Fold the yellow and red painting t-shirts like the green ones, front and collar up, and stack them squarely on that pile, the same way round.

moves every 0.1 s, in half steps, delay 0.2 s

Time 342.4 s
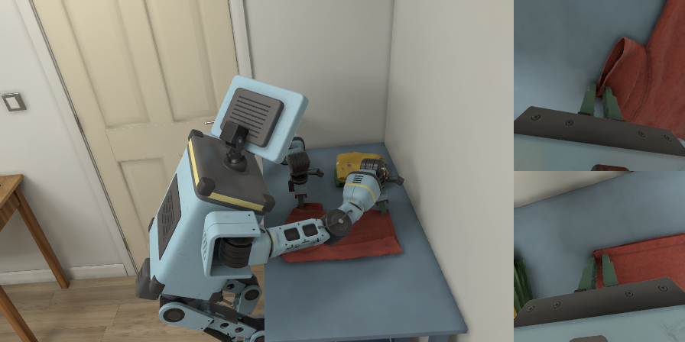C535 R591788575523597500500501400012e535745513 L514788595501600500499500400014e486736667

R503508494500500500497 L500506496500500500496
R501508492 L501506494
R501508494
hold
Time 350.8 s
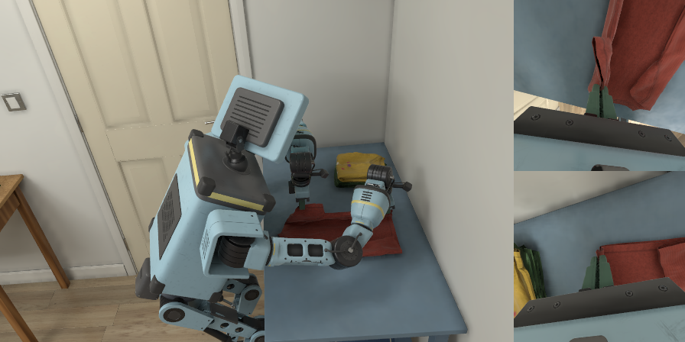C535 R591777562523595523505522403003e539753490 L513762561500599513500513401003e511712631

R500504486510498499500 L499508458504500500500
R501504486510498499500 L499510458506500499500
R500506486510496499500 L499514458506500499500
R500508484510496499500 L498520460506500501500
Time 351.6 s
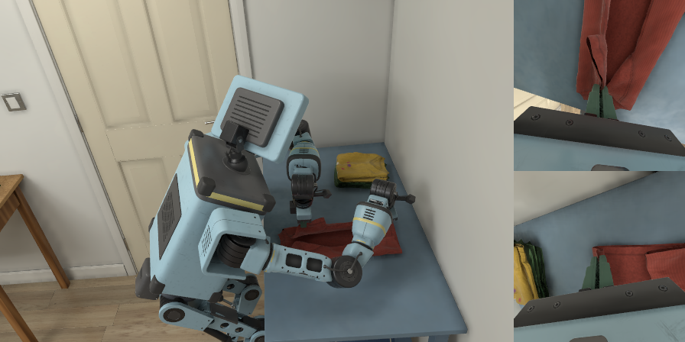C535 R591779556523589538509537408003e536761478 L513767542499598522500522402003e516713607

R499514490512496499500 L499534474506502501500
R501514492510496499500 L498536478506500501500
R501514494510498501500 L498536482506500501500e501540472
R500512496508498501500 L499528488504500500500e500544478
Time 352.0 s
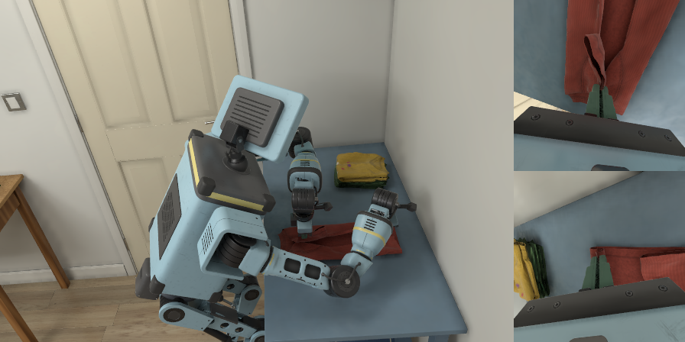C535 R591782553523586546512545411003e534765473 L513774536500597526499526403003e516717598

R500512498506498499500 L499522492e500536484
L500512496502500498500e499518490
hold
hold
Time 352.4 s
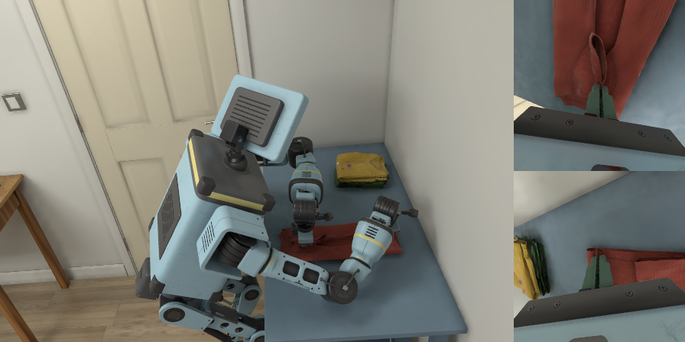C535 R591785552522582552513550415003e532768470 L513781533499596529499529404003e516724593

hold
hold
hold
R500500500494502501505 L500500500496500502510
R500498500486504500513 L500500500492500501517e502490516
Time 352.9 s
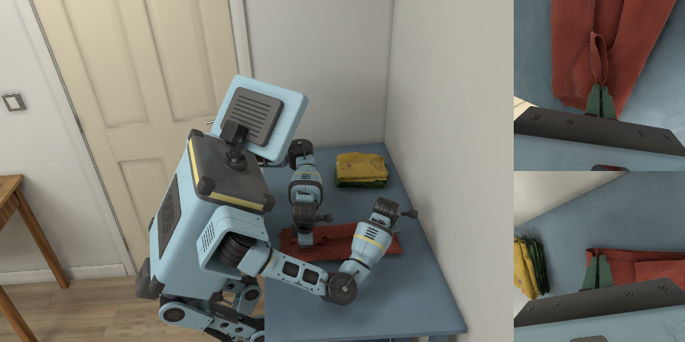C535 R591785552522582552513551415003e531768470 L513781532500596530499530404003e516725593

R500498500478506500500 L500500502486500500500e503490528
R500498500474508501506 L500498502482498500508
R500496502470508501500 L498498500480498500500
R500500500466508500505 L500500502478500500506
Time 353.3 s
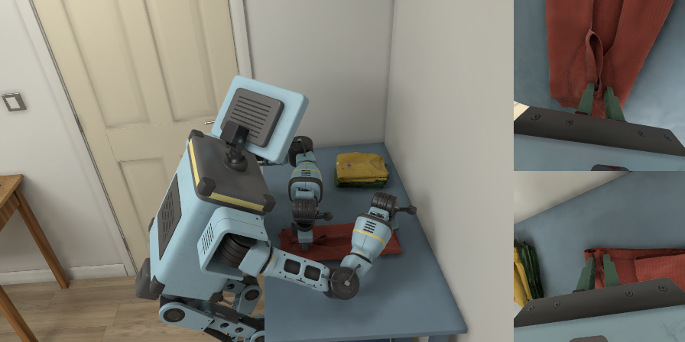C535 R591785552523588541510540409021e534766473 L513781533500598522499522402026e516724596

R500498502464508500500 L500500502478500500500
R498498502466510500504 L500500502478500500506
R498498502466510500500 L500500502478500500500
R500500500466508500500 L500500502478500502500
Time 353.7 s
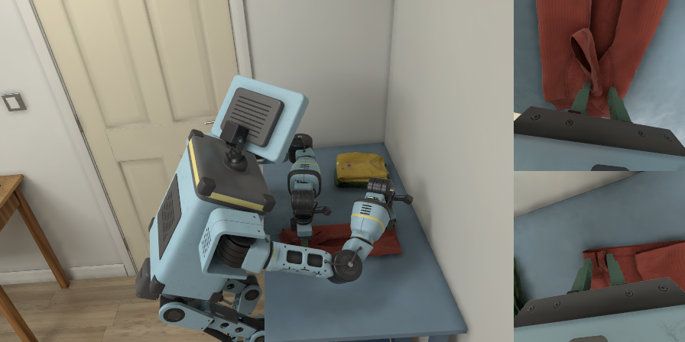C535 R591784553525596516504515401031e537758482 L513781533500600505500505400038e517727605

R500500496472506499500 L500500496482500502500
R499500488480506500500 L500500486486500500500
R498500478484506500500 L499502470490500499500
R499500470486504500500e505488490 L501502458492500499500
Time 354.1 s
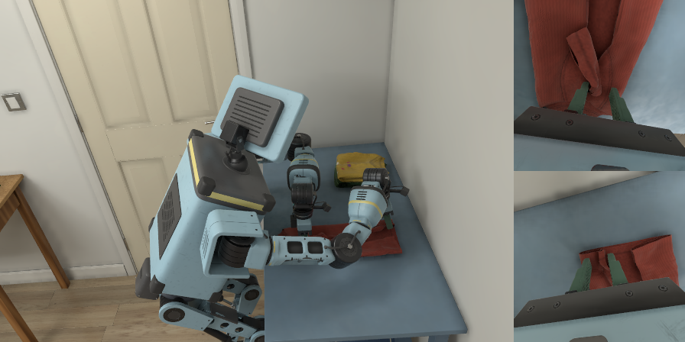C535 R591784552525596492498492400031e539752492 L513781532499600490500490400039e516731614

R499502468492502499500 L499502456494500501500
R499500468496500500500 L501502458494500499500
R501500472 L500502462496500500500
R501498476 L499500472498500500500
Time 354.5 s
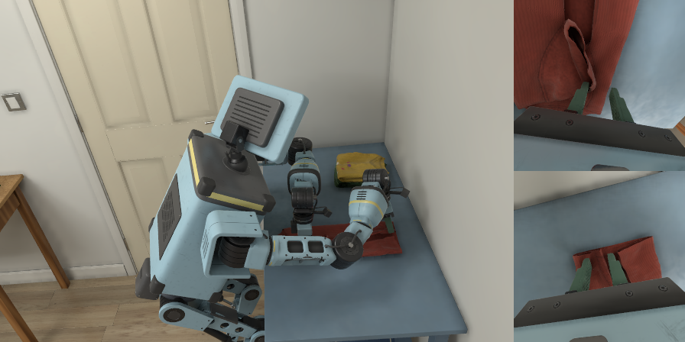C535 R591784545525595483495484401031e540751489 L513782522500599484499484401039e516733608

R496494481502496502500 L500496484498502500500
R494488485504494504500e505490474 L500492496498506500500
R491480491505492507500e507478473 L500486502500506498500e502484504
R487472493506492505500e509472473 L498480504500506498500
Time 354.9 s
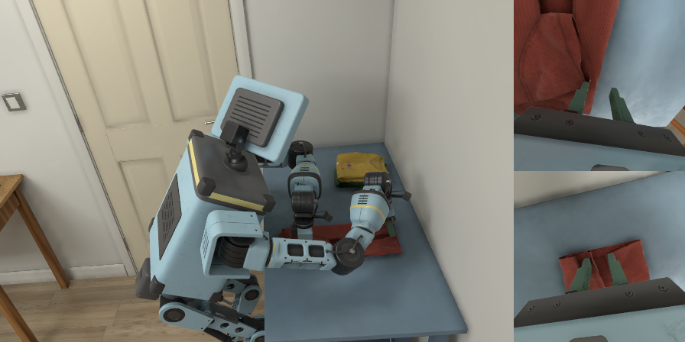C535 R590783541525596484497484401031e540751486 L513781518499598483498483402039e516734604

R483466494506492505500e509470475 L497476506500506498500
R480464496506494505500e509466477 L499474508500506500500
R484468498504494504500e506472483 L499478508500504500500
R488478499e503480488 L499484506500504500500
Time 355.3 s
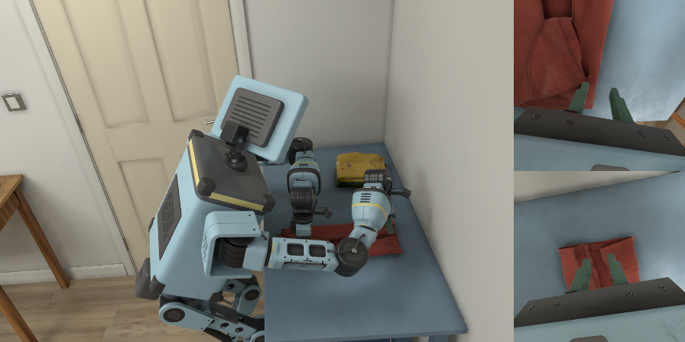C535 R587777539522597489504488401031e542746479 L512777519500598483493483402039e517730605

R494490499502498502500 L500492504
hold
R500500500
hold
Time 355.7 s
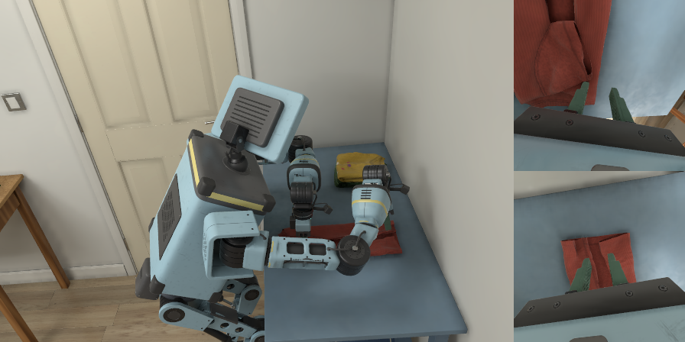C535 R585773539521597492506490401031e542741477 L512774521499598483491483402039e517729606

R498500500 L500500502
R488498499500494500500 L499496508500504498500
R476494497500486502500e500490480 L498494518500510496500
R462490496500478504500e501478470 L495492530500514496500
R451488493500472504503e500474462 L494490538500518496500
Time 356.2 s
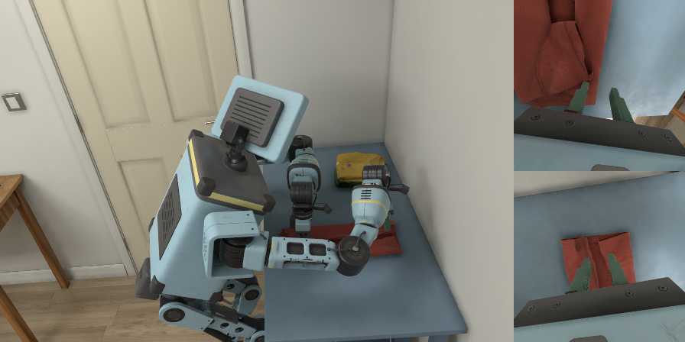C535 R583773539520598492510490401031e542740475 L512773522500598483489483402039e517728608

R444488494500468504500e500470464 L492490541500522496500
R442488496500466504500e498462460 L491492543501524494500
R440490496500466504500e498458464 L491494543501524494500
R440490494499466506500e495472467 L491494543501524494500
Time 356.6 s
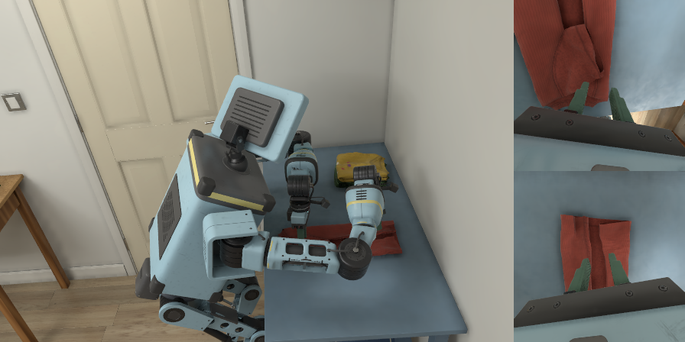C535 R574771537519598495528490405034e542736468 L511771529500599483476484404039e516727614

R440492494499464506500e495488473 L494494542503524494500
R442494498501464506500e496496483 L494494540503524494497
R442498498499466506500 L492496539501524494500
R444496498499466506500 L492496539501524494500
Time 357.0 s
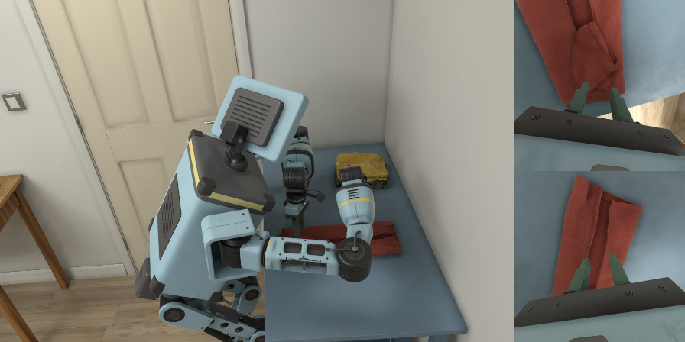C535 R560768536517599500553491416034e542729461 L509770538502599484458486410039e514727623

R444498498500466504500 L492498537500524496500
R444498500500466504500 L490500535502524496500
R444500500500464504500 L490502535503524494500
R446502500500464502500 L492500535503526492500
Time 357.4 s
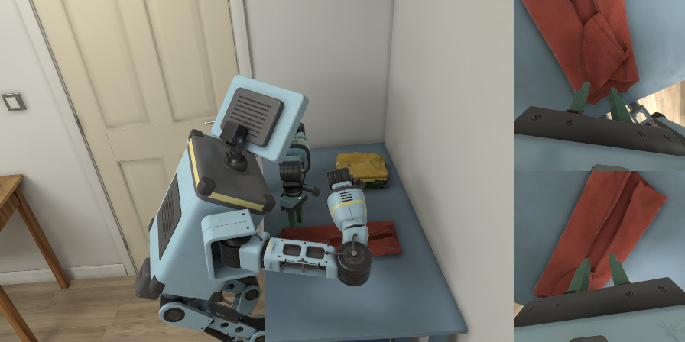C535 R547768535513599504574493433034e541730458 L507769547503599484441489420036e512727632

R445504502502466500500 L492502533503526494500
R445504502502466500500 L491504531503526494500
R447508502502464500500 L491506531503526492500
R447510502502464500500e500502502 L491506531505526492500
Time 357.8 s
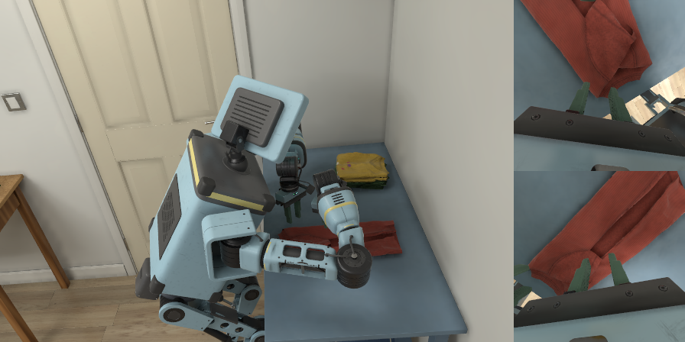C535 R535768536510599507589494455034e541731457 L505769555505599485426493433036e509727639

R447510502500466500500 L491508531505528494500
R449512503500466498500 L491510529503528494500
R449516505502464500500 L491512527503526494500
R449516507502464500500 L491512527503526494500
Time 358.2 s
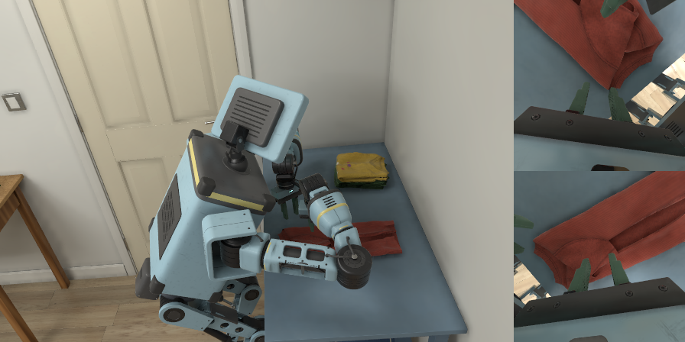C535 R523770536508599511598494481034e541732458 L503771562507599487414499450036e505728645

R451516505502468500500 L491512525503526494500
R457516505502470500500 L491512523503524494500
R467514505500476500500 L492510517503518494500
R475510503500484500500 L495508512502512496500e493496509
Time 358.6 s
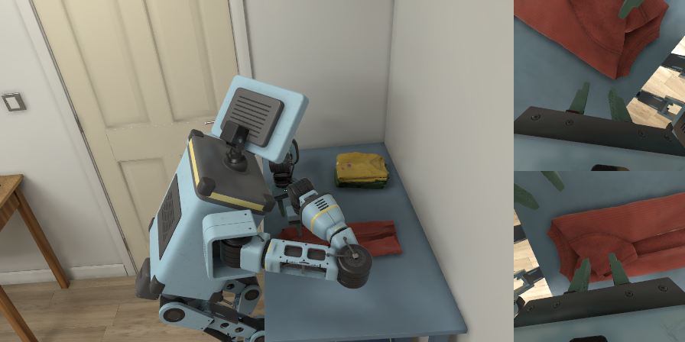C535 R512774537505599514600494508034e541735461 L501773568509599487405504468036e501729651

R488504501500492500500
hold
R500500500 L500500500500500500500
hold
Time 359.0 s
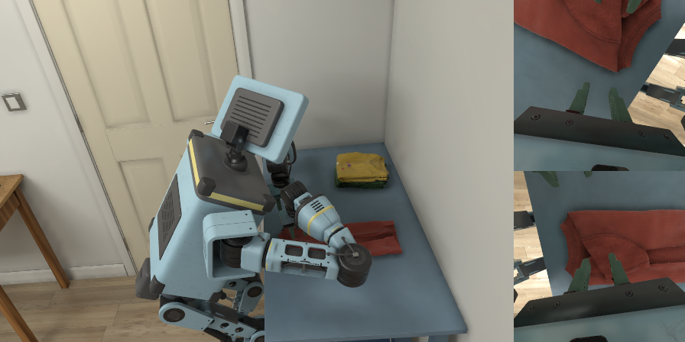C535 R507776538504599515598493521034e542737464 L500775570510599488403507478036e500729653

B499500499
B496502489
B491505472
B486507455
B483509446
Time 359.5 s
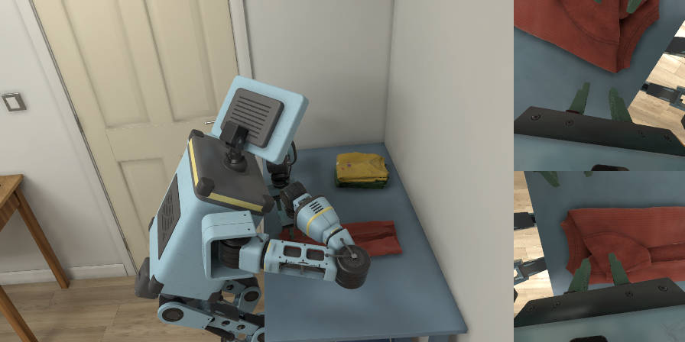C535 R506776536504599514598494518034e540737462 L499775569510599487402507481036e500729653

B483509446
B486508454
B490505469
B496502488
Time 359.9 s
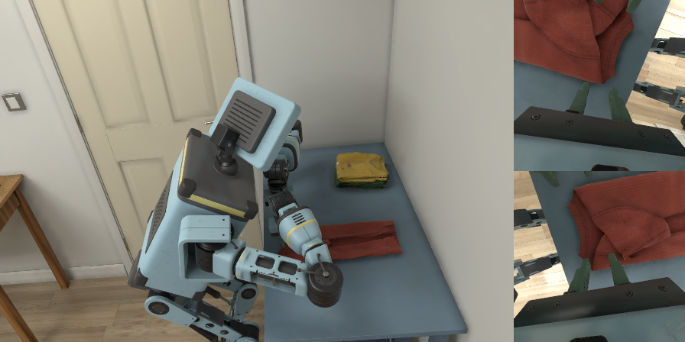C535 R496776526506599514600493503034e520737449 L495775560508599486400507496036e510729643

hold
hold
hold
hold
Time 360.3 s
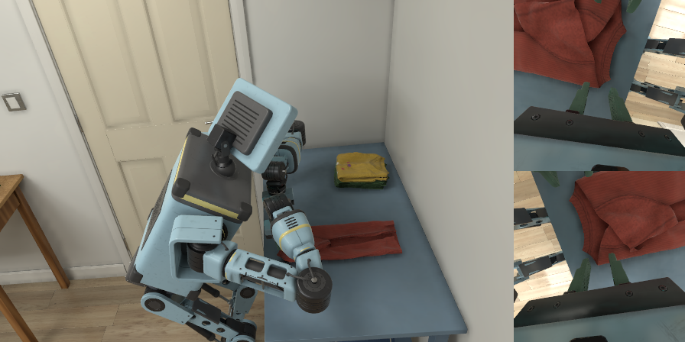C535 R494776524507599514600493499034e512737444 L494775558507599486400507500036e513729639

hold
hold
R500502500 L500502500
R500512498 L500510500
R498522496 L500520500
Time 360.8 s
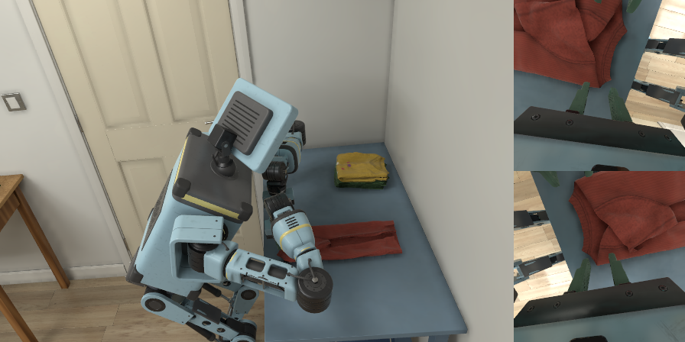C535 R495776524507599513600493499034e512737444 L495775558507599486400507500036e513729639

R498526496498500500500 L500526500502500500500
R498526496 L500526502
R500526498 L500526502
R500526496 L500524500
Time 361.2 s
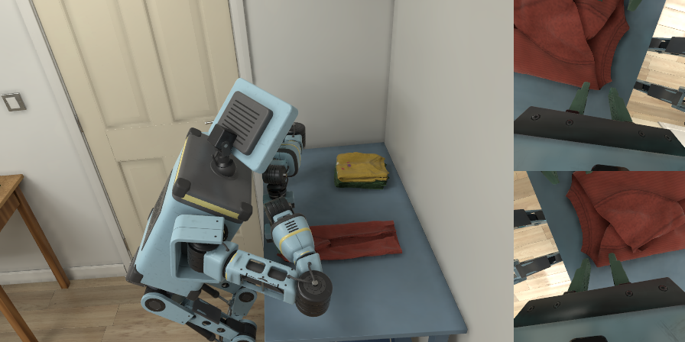C535 R494780523507599513600494499034e512740444 L494780558507599487400507500036e512732639

R498524496 L500524500502502500500
R498524496 L500524500
R500514498 L500514500
R500504500498500500500
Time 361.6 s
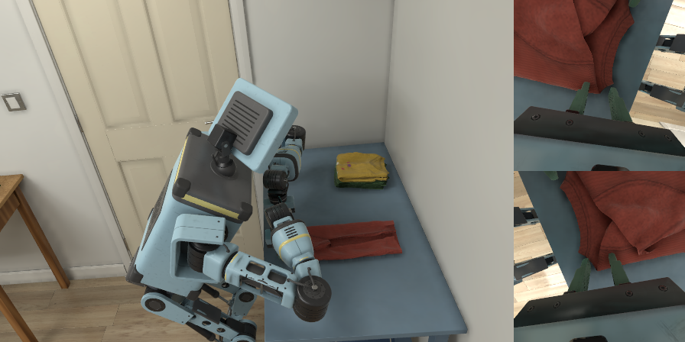C535 R494786523506599513600494499034e510743442 L495785558507599488400507501036e512736639

hold
hold
hold
R500502500 L500502500
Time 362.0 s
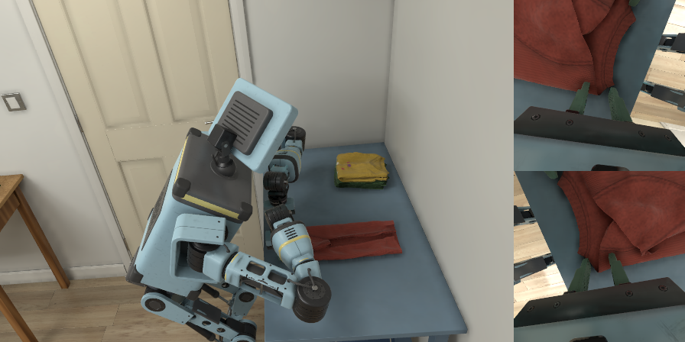C535 R494787523507599512600493499034e510744443 L495786558507599488400507501036e512737639

L500504500
R500504500 L500504500
R500504500 L500504500
R502504500 L502506500
R504504500500500498495 L504506498500500500493
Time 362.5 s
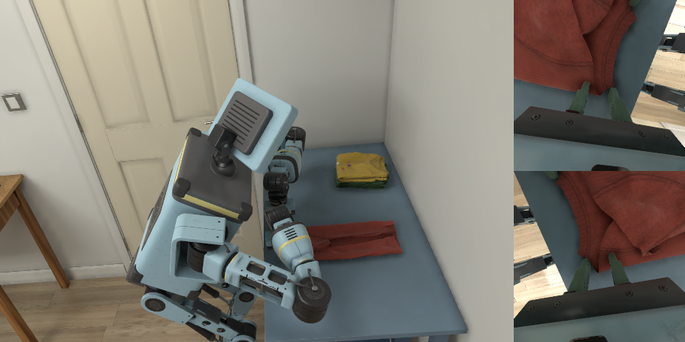C535 R494788523507599512600493499034e510745443 L495787558507599488400507501036e512737639

R506504501500500500492 L506504499
R506502501500500500490 L506502501500500500490
R504502500 L504502500
R504504500500500500497 L504504500500500500490
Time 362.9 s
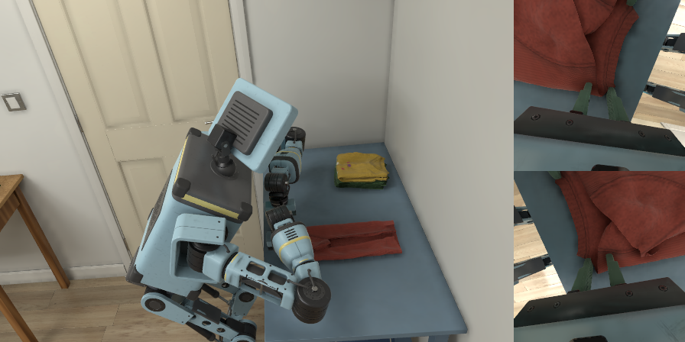C535 R495788523507599512600493499021e510745442 L496788558507599488400507501024e512738639

R506504501500500500495 L504504498500500500490
R506504501500500502491 L504504500
R506504501500500502494 L506504501500500502497
R504504498 L508504499500500500493
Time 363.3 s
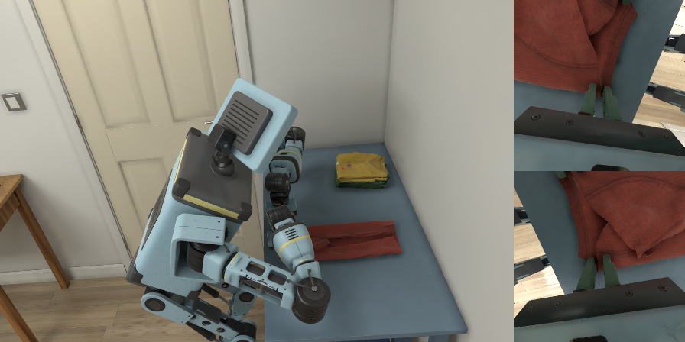C535 R496788523508599512600493499009e510745442 L496788558507599487400507501013e512737639

R506504499500500500497
L506506501502500500495
R504504500
R504506500 L504504500
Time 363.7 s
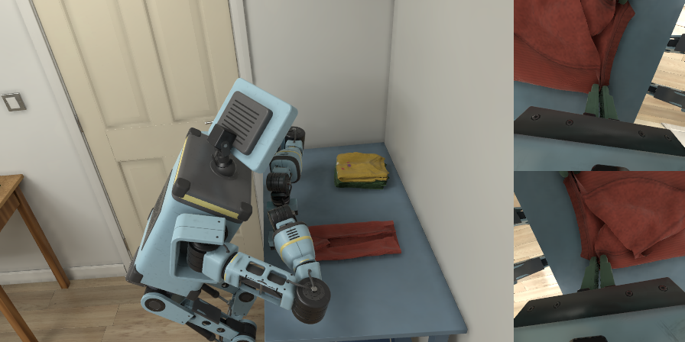C535 R497788523507599512600493499005e510745442 L497788558507599487400507501003e512737639

hold
R502504498500500500490
hold
hold
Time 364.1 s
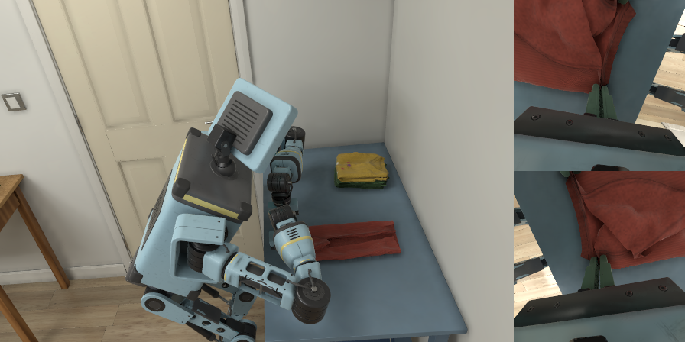C535 R497788523507599512600493499004e510745442 L498788558507599488400507501003e512737639

hold
R502506500
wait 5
R500504500 L500504500
R496502500502500502500 L496500502500498504500
R490496499501500506500 L490496501499498506500
R482490498501500510500 L482488502501500510500
R476482499501500512500 L476480501501500512500
